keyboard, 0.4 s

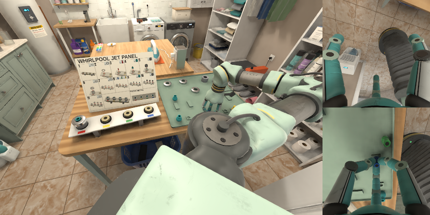R 270 517 487, 0 100 0, -42 0 -91, 7, tips 0 -10 146, 11 6 146, -10 6 146. L -441 293 76, 0 100 0, 51 0 86, 142, tips 0 82 147, 71 -41 147, -71 -41 147. Base. Head -59 45. Camera 554, 0 71 71, 100 0 0

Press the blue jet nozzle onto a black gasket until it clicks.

R> a19 r47 s1 x7
